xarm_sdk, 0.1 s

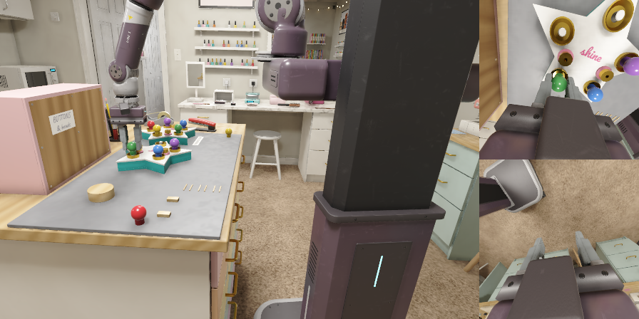R 349 -257 178, 0 0 -100, 98 -22 0, 63. L 212 601 81, 0 0 -100, 0 -100 0, 29. Base. Camera -646 351 348, 93 -10 -35, -10 -100 2
right.set_servo_cartesian([349.0, -257.3, 178.0, -179.9, 0.2, 77.3])
right.set_gripper_position(572)
left.set_servo_cartesian([211.7, 600.7, 80.8, -179.9, -0.2, -0.1])
left.set_gripper_position(266)
base.move(0.0, 0.0, 0.0)

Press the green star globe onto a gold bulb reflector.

right.set_servo_cartesian([348.9, -257.2, 178.0, -180.0, 0.1, 77.3])
left.set_servo_cartesian([211.5, 600.6, 75.3, -179.9, -0.2, -0.1])
left.set_gripper_position(138)
